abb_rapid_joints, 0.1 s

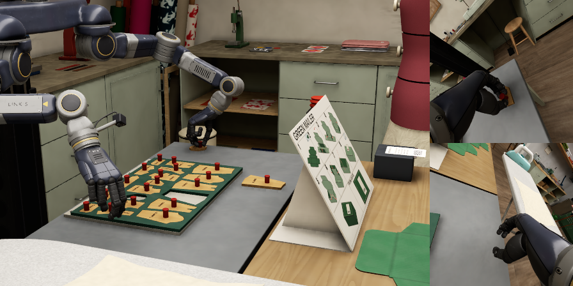R joints 81 78 -97 111 43 -71 67, 462 -378 112, 0 0 -100, 87 -50 0, 30, tips 15 24 124, 24 69 125, 6 69 125, -10 40 66, -22 39 60. L joints 66 81 -110 72 99 -103 -162, 345 421 26, 0 0 -100, 98 17 0, 8, tips 15 -36 124, 24 -59 125, 6 -57 125, -10 -40 64, -21 -39 58. Torso joints 546. Base. Camera 1099 -1389 612, -35 89 -29, 93 36 -1
T_ROB_R: MoveAbsJ [81.2,77.9,-96.8,110.7,42.7,-71.1,66.8], vmax, fine, tool0;
T_ROB_R: g_MoveTo 30.3;
T_ROB_R: Set_thumb [15.2,23.7,124.0];
T_ROB_R: Set_index [23.7,69.1,125.4];
T_ROB_R: Set_middle [6.2,68.8,125.3];
T_ROB_R: Set_ring [-10.0,40.1,65.6];
T_ROB_R: Set_little [-21.6,39.3,59.6];
T_ROB_L: MoveAbsJ [65.5,80.7,-110.2,72.0,98.5,-103.5,-162.2], vmax, fine, tool0;
T_ROB_L: g_MoveTo 7.5;
T_ROB_L: Set_thumb [15.4,-35.9,124.3];
T_ROB_L: Set_index [24.0,-59.5,125.1];
T_ROB_L: Set_middle [6.2,-57.5,125.1];
T_ROB_L: Set_ring [-10.1,-40.4,64.2];
T_ROB_L: Set_little [-21.1,-39.1,58.0];
Set_torso [545.8];
Set_base [0.0,0.0,0.0];

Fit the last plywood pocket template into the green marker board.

T_ROB_R: g_MoveTo 30.4;
T_ROB_R: Set_thumb [15.3,23.8,124.1];
T_ROB_R: Set_index [23.7,69.0,125.4];
T_ROB_R: Set_middle [6.1,68.9,125.3];
T_ROB_R: Set_ring [-10.0,40.0,65.3];
T_ROB_R: Set_little [-21.4,39.3,59.7];
T_ROB_L: MoveAbsJ [66.3,81.2,-108.9,73.5,99.9,-103.9,-159.2], vmax, fine, tool0;
T_ROB_L: g_MoveTo 0.0;
T_ROB_L: Set_thumb [15.7,-38.6,123.2];
T_ROB_L: Set_index [23.6,-58.0,124.7];
T_ROB_L: Set_middle [6.2,-56.6,124.7];
T_ROB_L: Set_ring [-10.1,-40.4,62.9];
T_ROB_L: Set_little [-20.6,-39.1,57.7];
